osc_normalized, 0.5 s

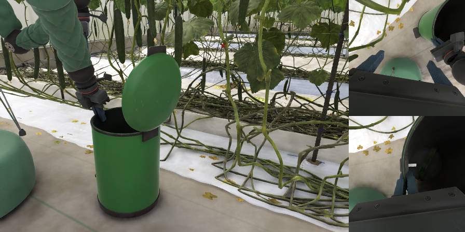R 579 -96 337, 22 26 -94, 73 -68 -2, 6. L 540 46 555, 0 0 -100, 0 -100 0, 110. Camera 623 -1046 698, 23 90 -37, 97 -25 -1

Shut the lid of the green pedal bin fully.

[-0.011, 0.009, -0.050, -0.001, -0.005, -0.007, 1.00, 0.001, -0.001, 0.000, 0.000, 0.000, 0.000, -1.00]
